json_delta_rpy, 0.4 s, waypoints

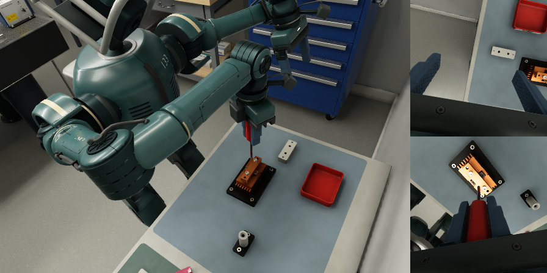R 391 35 200, 0 -1 -100, 89 -45 1, 24. L 397 274 244, 32 0 -95, 0 -100 0, 102. Base. Camera 622 -361 704, -48 49 -73, 80 58 -13

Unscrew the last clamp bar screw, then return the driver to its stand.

{"right": {"position": {"x": 0.9, "y": -16.3, "z": -0.6}, "rotation": {"roll": 0.1, "pitch": -0.4, "yaw": -51.8}, "grip": 0.00}, "left": {"position": {"x": -0.1, "y": 0.2, "z": -0.2}}}
